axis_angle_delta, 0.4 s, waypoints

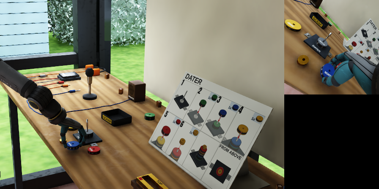R 346 -320 828, 0 0 -100, 93 -38 0, 36, tips 13 14 105, 20 63 105, 5 64 105. Base. Camera -382 -1380 1459, 67 67 -33, 71 -70 4

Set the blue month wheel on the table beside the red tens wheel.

position: 0.0 0.0 -1.4; rotation: -1.00 0.01 -0.07 0.2; gripper: 3.5; thumb: 0.0 0.0 0.0
